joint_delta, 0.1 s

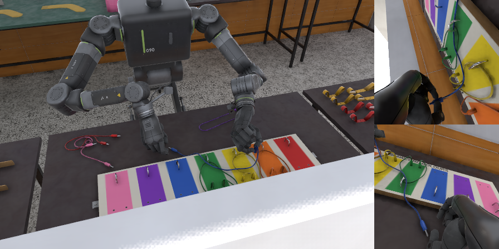R joints 65 36 -62 112 38 -79 82, 533 -72 24, 1 36 -93, 98 -17 -6, 14, tips 17 27 106, 17 67 108, 6 44 74, -10 41 66, -21 39 59. L joints 57 27 -36 93 25 -54 -47, 706 177 109, 79 36 -50, -42 91 0, 1, tips 18 -34 107, 19 -55 109, 6 -45 63, -10 -43 56, -22 -42 51. Torso joints 190. Base. Camera 1253 -184 748, -74 19 -65, 26 96 -1

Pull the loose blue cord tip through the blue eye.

R537438474473477371551501t500500500i500500501m500500499r500500500l500500500 L500500500500500500500499t500493496i501506497m500500500r500500500l501500500 B500500500
